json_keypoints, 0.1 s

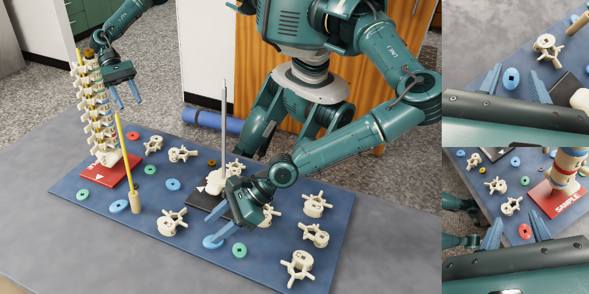R 535 -173 140, -2 72 -69, 100 3 0, 48. L 568 321 59, 66 -27 -70, -38 -93 0, 48. Base. Camera 862 756 701, -46 -64 -61, -81 59 0
{"right": {"points": [537.1, -260.0, 222.6, 501.2, -174.1, 139.7, 568.8, -172.4, 139.8]}, "left": {"points": [489.0, 354.0, 142.4, 555.6, 289.9, 58.6, 581.3, 352.9, 58.6]}, "base": [0.0, 0.0, 0.000]}

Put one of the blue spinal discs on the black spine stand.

{"right": {"points": [557.0, -258.3, 203.7, 512.0, -177.3, 120.2, 578.9, -168.0, 120.6]}, "left": {"points": [489.0, 354.0, 142.7, 555.5, 290.0, 58.9, 581.3, 352.9, 58.9]}, "base": [-0.1, -0.1, 0.000]}
